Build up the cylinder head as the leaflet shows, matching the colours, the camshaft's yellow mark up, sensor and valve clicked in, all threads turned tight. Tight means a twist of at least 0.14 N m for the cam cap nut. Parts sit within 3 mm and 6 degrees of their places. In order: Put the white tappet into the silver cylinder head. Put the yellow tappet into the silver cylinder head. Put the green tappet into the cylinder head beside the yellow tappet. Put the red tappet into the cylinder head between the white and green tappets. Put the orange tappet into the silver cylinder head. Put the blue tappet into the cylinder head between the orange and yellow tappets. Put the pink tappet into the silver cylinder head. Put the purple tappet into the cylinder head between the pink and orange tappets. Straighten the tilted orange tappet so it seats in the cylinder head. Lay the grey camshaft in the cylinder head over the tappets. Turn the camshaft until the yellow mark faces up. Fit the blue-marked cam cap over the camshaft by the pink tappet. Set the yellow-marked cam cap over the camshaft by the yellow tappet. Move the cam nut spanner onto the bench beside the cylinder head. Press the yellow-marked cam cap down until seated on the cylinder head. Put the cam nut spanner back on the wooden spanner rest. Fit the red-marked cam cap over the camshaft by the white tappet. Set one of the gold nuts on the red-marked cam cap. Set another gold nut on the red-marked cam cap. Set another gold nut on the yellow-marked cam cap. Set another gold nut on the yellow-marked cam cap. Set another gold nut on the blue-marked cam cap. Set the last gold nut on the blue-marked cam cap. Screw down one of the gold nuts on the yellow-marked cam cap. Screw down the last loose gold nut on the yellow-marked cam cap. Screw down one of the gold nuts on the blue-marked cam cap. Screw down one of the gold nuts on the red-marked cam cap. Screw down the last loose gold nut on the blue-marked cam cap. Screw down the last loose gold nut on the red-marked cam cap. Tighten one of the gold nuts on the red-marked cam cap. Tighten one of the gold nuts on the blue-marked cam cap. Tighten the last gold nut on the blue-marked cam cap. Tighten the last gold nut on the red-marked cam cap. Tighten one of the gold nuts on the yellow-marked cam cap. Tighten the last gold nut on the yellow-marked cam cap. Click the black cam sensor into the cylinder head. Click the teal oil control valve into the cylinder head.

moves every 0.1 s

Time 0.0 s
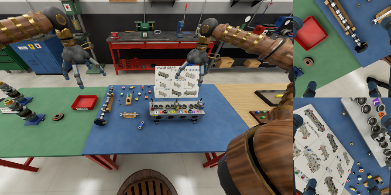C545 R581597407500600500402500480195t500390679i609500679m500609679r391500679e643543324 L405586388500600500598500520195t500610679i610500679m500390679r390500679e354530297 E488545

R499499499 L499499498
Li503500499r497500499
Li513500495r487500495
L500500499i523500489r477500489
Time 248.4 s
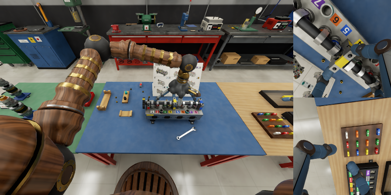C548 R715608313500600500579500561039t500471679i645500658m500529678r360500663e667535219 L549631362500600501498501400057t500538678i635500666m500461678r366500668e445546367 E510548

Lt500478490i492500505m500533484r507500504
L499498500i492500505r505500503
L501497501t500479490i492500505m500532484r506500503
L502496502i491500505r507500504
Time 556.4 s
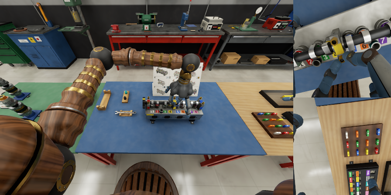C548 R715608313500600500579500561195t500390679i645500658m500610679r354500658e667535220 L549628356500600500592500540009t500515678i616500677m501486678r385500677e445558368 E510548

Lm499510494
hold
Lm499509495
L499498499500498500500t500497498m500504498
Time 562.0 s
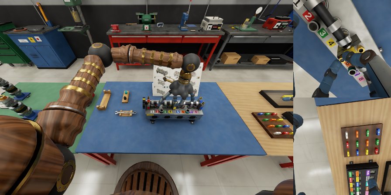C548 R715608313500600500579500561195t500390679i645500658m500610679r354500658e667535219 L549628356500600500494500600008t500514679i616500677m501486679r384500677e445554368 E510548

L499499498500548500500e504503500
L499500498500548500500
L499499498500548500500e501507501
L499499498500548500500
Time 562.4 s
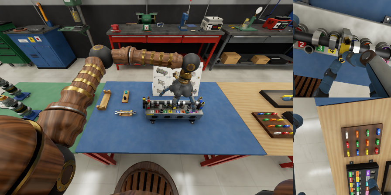C548 R715608313500600500579500561195t500390679i645500658m500610679r354500658e667535219 L549628356500600500563500578008t500514679i616500677m501486679r384500677e445557368 E510548

L499500498500547500500t500490495i499500500m499511494e503503500
L499499498500546500500
L498499498500537500500
L498499499500519500500
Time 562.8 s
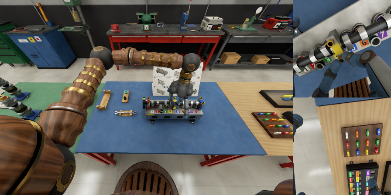C548 R715608313500600500579500561195t500390679i645500658m500610679r354500658e666535219 L549627356500600500597500523008t500513679i615500677m501486679r384500677e445558368 E510548

hold
hold
L499495498500496500500t500492496m499509495
L499490498500491500500t500497498m500504498e501493500
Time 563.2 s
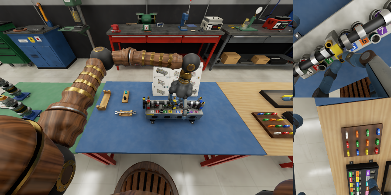C548 R715608313500600500579500561195t500390679i645500658m500610679r354500658e667535219 L549627356500600500598500521008t500513679i615500677m501486679r384500677e445558368 E510548

L498487499500481500500t500501500m500499500e503489499
L498489500500471500500t500505501i502500499r498500499e502491499
L499494501500462500500t500509501i514500493m500491501r485500492e503494499
L499497502500455499500i517500491m500494500r483500491e503494499
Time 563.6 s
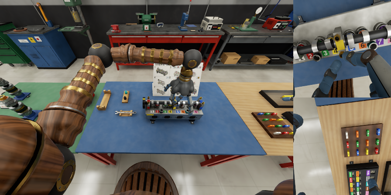C548 R715608313500600500579500561195t500390679i645500658m500610679r354500658e667535220 L549623357500600500581500558011t500516679i619500675m501485679r381500675e445554368 E510548

L499499502500453499500i521500488r483500490
L499499503500453500500t500501500i517500488r484500489e501497500
L499499504500452500500i512500490r487500490
L499499505500451500500m499500500r491500492e503493499
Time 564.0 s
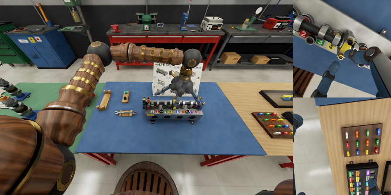C548 R715608313500600500579500561195t500390679i645500658m500610679r354500658e667535220 L549623358500600500522500598019t500519679i640500663m501481679r358500661e445552368 E510548

L498500505500450500500i503500497e501493499
L499498506500450500500i503500498r495500496e502493499
L499498507500450500500r495500496e503494499
L499499507500450500500i505500496e503495499
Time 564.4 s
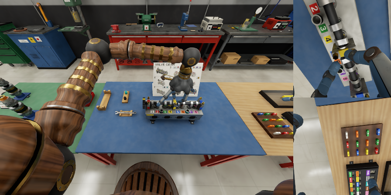C548 R715608313500600500579500561195t500390679i645500658m500610679r354500658e667535220 L549623361500600500448500586019t500519679i641500662m500481679r356500660e445548367 E510548

L499499506500450500500i505500495e502494499
L499499506500451500500e502494499
L499499506500451500500i503500497e503492498
L498499506500450500500i503500497e503492498
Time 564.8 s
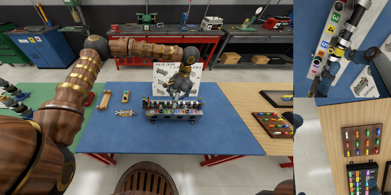C548 R715608313500600500579500561195t500390679i645500658m500610679r354500658e667535220 L549623364500600500404500527019t500519679i641500662m500481679r354500658e445545366 E510548

L499498505500450499500i503500497e502494499
L499499504500450499500i503500497e503494499
L498500504500451500500i503500497e504492498
L499499503500452500500i503500497e505492498
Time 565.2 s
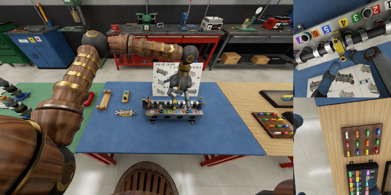C548 R715608313500600500579500561195t500390679i645500658m500610679r354500658e667535220 L549623367500600500412500453019t500519679i640500663m500481679r354500658e445541366 E510548

L499498502500452500500i503500497
L498499501500452500500i507500494e504492498
L499499500500453500500
L499501500500453500500i508500493e505490497
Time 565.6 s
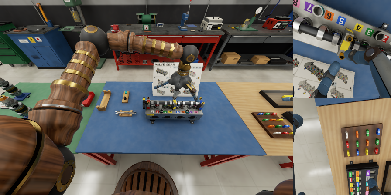C548 R715608313500600500579500561195t500390679i645500658m500610679r354500658e667535220 L550623368500600500466500406019t500519679i643500660m500481679r354500658e446537365 E510548

L498505499500452500500i503500497
L499507499501455499500e505494498
L499509499501462499500e506495498
L499507499500473500500
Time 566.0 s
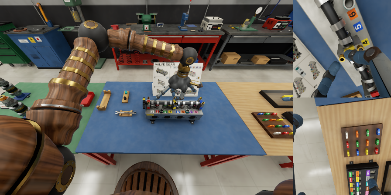C548 R715608313500600500579500561195t500390679i645500658m500610679r354500658e667535220 L550626368500600500532500405019t500519679i646500658m500481679r354500658e447533363 E510548

L499503499500487500500
hold
L498499499
hold
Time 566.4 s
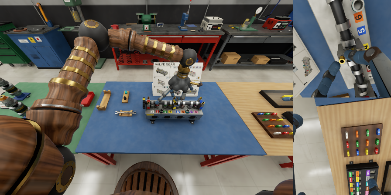C548 R715608313500600500579500561195t500390679i645500658m500610679r354500658e667535220 L549627368500600500543500410019t500519679i646500657m500481679r354500658e447532363 E510548

hold
Lt500498500m500502500
L499498499500502500500t500495500m500504500
L499498499500508500500t500495500m500505500
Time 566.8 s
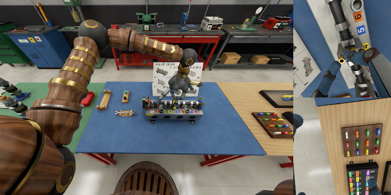C548 R715608313500600500579500561195t500390679i645500658m500610679r354500658e667535220 L549627368500600500540500408014t500516679i646500657m500483679r354500658e447532363 E510548

L499499499500516500500t500495500m500505500
L499500499500529500500t500495500m500502500e501510503
L499500499500541500500t500498499m501503498e501511503
L498500499500546500500t500496497i496500503m501508495r502500502
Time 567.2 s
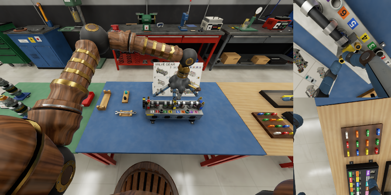C548 R715608313500600500579500561195t500390679i645500658m500610679r354500658e667535220 L549627368500600500492500400010t500514679i646500658m499484679r354500658e447535364 E510548

L499500499500547500500t500493495i493500506m502513493r507500506e501514504
L499500499500547500500i492500506m501513493r508500507
L499499499500547500500t500493496i492500506r508500507e502512503
L499499499500548500500i492500506r508500506e502510502
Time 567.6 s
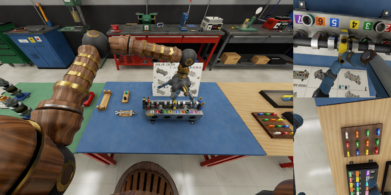C548 R715608313500600500579500561195t500390679i645500658m500610679r354500658e667535219 L550627368500600500428500431008t500513679i637500665m499486678r362500665e446541366 E510548

L499499499500548500500i492500505r508500506
L499499499500547500500i492500505m502512494r507500505e503510502
L499499499500547500500i492500505r506500504
L499499499500547500500i492500505r503500502e503510502
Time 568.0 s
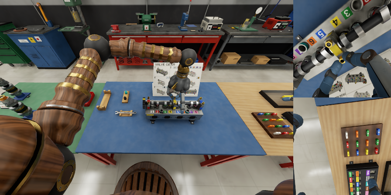C548 R715608313500600500579500561195t500390679i645500658m500610679r354500658e667535219 L549627368500600500400500496008t500514679i627500671m499486679r371500671e445545367 E510548

L499499499500547500500i492500505r502500501
L499499499501547500500i491500504m502511494r502500501e503507501
L499499499501547500500i492500504
L499499498500547500500r503500502e503507501
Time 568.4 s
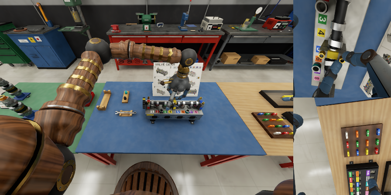C548 R715608313500600500579500561195t500390679i645500658m500610679r354500658e667535219 L549627368500600500422500563008t500514679i617500676m499486679r373500672e445549367 E510548

L499499499500547500500r504500502
L499499499500548500500e503508501
L499499498500548500500
L499499498500547500500t500491495r503500501e503507501
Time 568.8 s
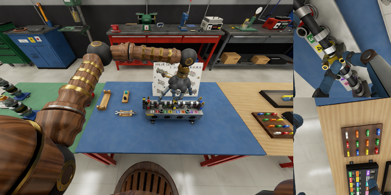C548 R715608313500600500579500561195t500390679i645500658m500610679r354500658e667535219 L549627368500600500484500599008t500514679i615500677m500486678r377500674e445552368 E510548

L499499498500547500500
L499499498500547500500t500491495m501510494r503500501e503504500
L499499499500547500500r504500502
L499499499500547500500e502507501
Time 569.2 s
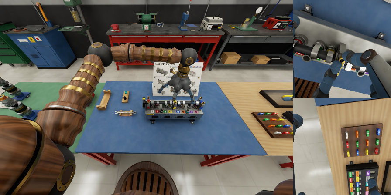C548 R715607313500600500579500561195t500390679i645500658m500610679r354500658e667535219 L550627368500600500553500585008t500514679i615500677m500486678r382500676e445553368 E510548

L499499499500547499500
L498499498500543499500e502503500
L498499498500526500500
L499499499500509500500
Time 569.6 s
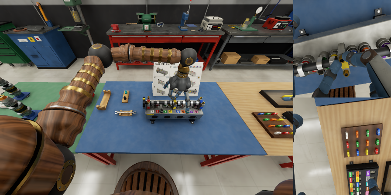C548 R715607313500600500579500561195t500390679i645500658m500610679r354500658e667535219 L550626368500600500587500549008t500514679i615500677m501486678r383500677e445555368 E510548

hold
Lm499511494r501500500
Lt500494497m499508496
L499499499500496500500t500498499m500503499
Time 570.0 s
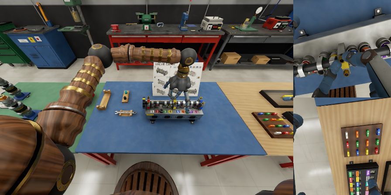C548 R715607313500600500579500561195t500390679i645500658m500610679r354500658e667535219 L550627368500600500587500549008t500514679i615500677m501486679r384500677e445555368 E510548

L499498498500491500500t500501500m500499500r499500500
L498498499500482500500t500501500m500499500
L498498499500472500500t500502499m500498499e503498500
L499498499500462500500t500502499m500497499
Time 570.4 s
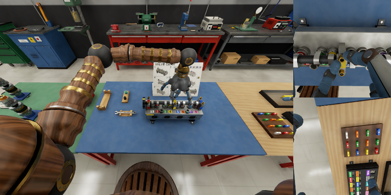C548 R715608313500600500579500561195t500390679i645500658m500610679r354500658e667535219 L549627368500600500566500575013t500516679i615500677m501484678r383500677e444555368 E510548

L499499499501456500500t500502500m500497500e504493499
L499500499500454500500t500502500
L499498499500454500500t500501500e503494499
L498498500500454500500
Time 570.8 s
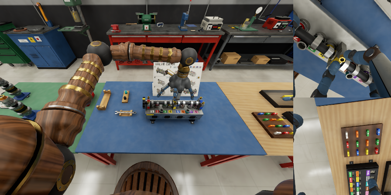C548 R715607313500600500579500561195t500390679i645500658m500610679r354500658e667535220 L550626368500600500502500600017t500518679i615500677m501482679r383500677e445552368 E510548

L498499499500454500500i515500492m499500500r486500492e503497500
L499500499500454500500i520500489r483500490e503494499
L499499499500454500500t500501500i523500485m499499500r483500490
L499499499500454500500i516500489r484500489e503495499
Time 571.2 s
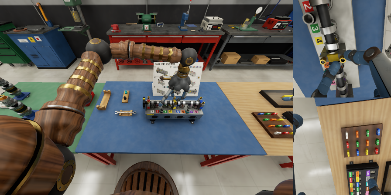C548 R715607313500600500579500561195t500390679i645500658m500610679r354500658e667535220 L549626368500600500437500577018t500519678i637500665m500481678r365500667e445549367 E510548

L499498500500454500500i511500491r487500490
L499499499500454500500i506500495e503494499
L499500499500453500500i502500498r496500496
L499499499500452500500i505500496r497500497e503494499
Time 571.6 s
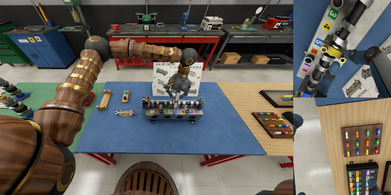C548 R715608313500600500579500561195t500390679i645500658m500610679r354500658e667535220 L550626368500600500401500517019t500519678i642500661m500481679r357500660e445546367 E510548

L498499499500452499500r496500497
L498499499500452499500i503500497e503491498
L499500499500452500500r497500497
L499498499500452500500e505492498
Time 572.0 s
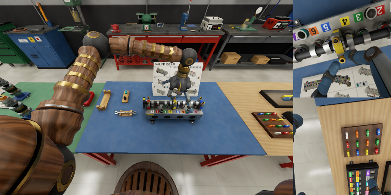C548 R715608313500600500579500561195t500390679i645500658m500610679r354500658e667535220 L550626368500600500416500446019t500519678i646500658m500481679r354500657e446542366 E510548

L499499499500452500500
L499499500500452500500e504491498
L499499499500452499500
L498499499500452499500e504489497
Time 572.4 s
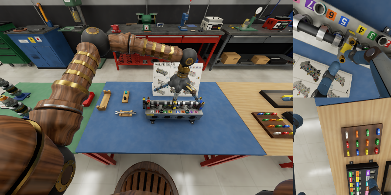C548 R715608313500600500579500561195t500390679i645500658m500610679r354500658e667535220 L550627368500600500474500403019t500519678i646500658m500481679r354500657e446538365 E510548

L498499499500452500500
L499499499500452500500e506491497
L499500499500452499500
L498500500500452500500e505490497
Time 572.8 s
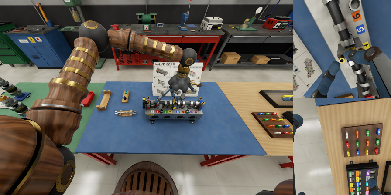C548 R715608313500600500579500561195t500390679i645500658m500610679r354500658e667535220 L549627368500600500546500411019t500519678i646500658m500481679r354500657e447533364 E510548

L499500499500453500500
L499499499500461500500e506492497
L498500499500480499500
L499499499500495499500
